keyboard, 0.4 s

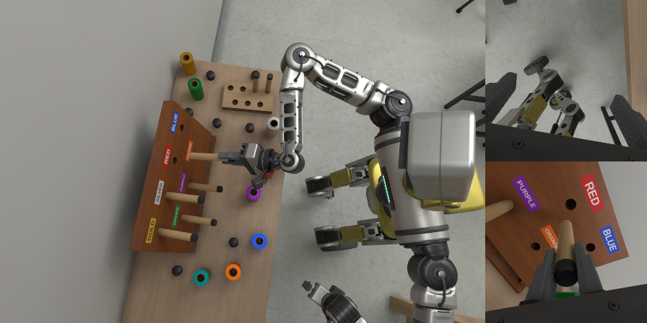R -58 942 236, -91 39 15, -34 -90 27, 21. L 236 1046 -170, 0 100 0, -81 0 58, 110. Base. Camera 1228, 0 97 23, 100 0 0

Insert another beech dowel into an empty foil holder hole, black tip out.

R> a7 r6 s20 i2 q1 j4 x11
